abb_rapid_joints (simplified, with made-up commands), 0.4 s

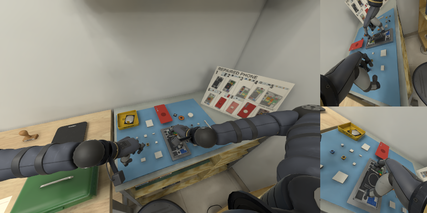R joints 79 65 -109 142 23 -62 95, 396 -164 942, 3 19 -98, 100 7 5, 71, tips 15 4 124, 24 90 125, 7 90 125, -10 42 56, -22 42 51. L joints 77 45 -96 139 47 -59 47, 348 40 969, 0 -1 -100, -56 83 0, 17, tips 17 -24 106, 17 -69 108, 6 -44 74, -10 -40 66, -21 -39 59. Torso joints 741. Base. Camera 130 -21 1458, 71 -18 -68, -24 -97 0
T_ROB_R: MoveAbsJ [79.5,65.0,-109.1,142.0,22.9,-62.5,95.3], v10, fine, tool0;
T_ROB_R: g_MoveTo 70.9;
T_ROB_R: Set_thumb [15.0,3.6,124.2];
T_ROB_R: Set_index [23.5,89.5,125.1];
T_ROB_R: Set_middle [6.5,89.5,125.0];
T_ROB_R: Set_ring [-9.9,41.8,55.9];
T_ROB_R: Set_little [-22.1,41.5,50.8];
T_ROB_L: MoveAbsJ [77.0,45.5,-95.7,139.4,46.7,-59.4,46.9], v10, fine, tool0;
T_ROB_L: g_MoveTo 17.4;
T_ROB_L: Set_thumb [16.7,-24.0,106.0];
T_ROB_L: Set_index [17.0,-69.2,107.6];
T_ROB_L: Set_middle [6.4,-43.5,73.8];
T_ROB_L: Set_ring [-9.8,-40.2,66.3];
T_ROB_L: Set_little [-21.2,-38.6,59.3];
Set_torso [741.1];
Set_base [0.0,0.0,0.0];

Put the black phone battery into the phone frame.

T_ROB_R: MoveAbsJ [78.9,64.8,-109.3,141.6,22.3,-62.3,95.4], v10, fine, tool0;
T_ROB_R: g_MoveTo 56.4;
T_ROB_R: Set_thumb [15.9,22.8,123.4];
T_ROB_R: Set_index [22.8,79.5,125.1];
T_ROB_R: Set_middle [6.4,80.6,124.0];
T_ROB_R: Set_ring [-10.1,41.6,56.4];
T_ROB_R: Set_little [-21.8,41.6,50.7];
T_ROB_L: Set_thumb [16.8,-24.1,106.6];
T_ROB_L: Set_index [16.3,-69.3,107.6];
T_ROB_L: Set_middle [6.4,-43.6,73.4];
T_ROB_L: Set_ring [-9.8,-40.2,66.5];
T_ROB_L: Set_little [-21.0,-38.6,59.3];
